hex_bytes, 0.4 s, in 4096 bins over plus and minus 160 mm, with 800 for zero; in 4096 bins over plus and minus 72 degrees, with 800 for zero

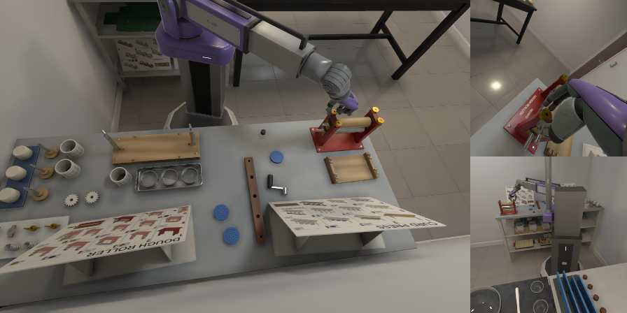R 435 668 530, 0 100 0, 97 0 23, 28, tips 15 26 122, 24 69 123, 6 69 122, -9 32 78, -18 32 70. Base. Camera 1705, 6 90 43, 100 -7 0

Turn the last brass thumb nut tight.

7F87F77FF8007FF6E2C158047F57F88007C98008007AE801800800800800800800800800800
